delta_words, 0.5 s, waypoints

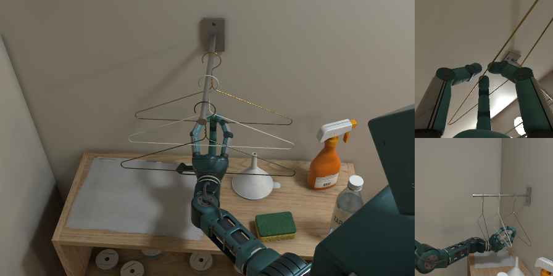R -4 818 894, 7 -56 83, -5 -83 -56, 13, tips 0 -13 152, 14 8 152, -14 8 152. Camera 1038, -2 70 71, 100 2 0

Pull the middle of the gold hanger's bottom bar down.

R down 74 away 1 tipnear 19 tipleft 2 close 13t500508500i492496500m508496500
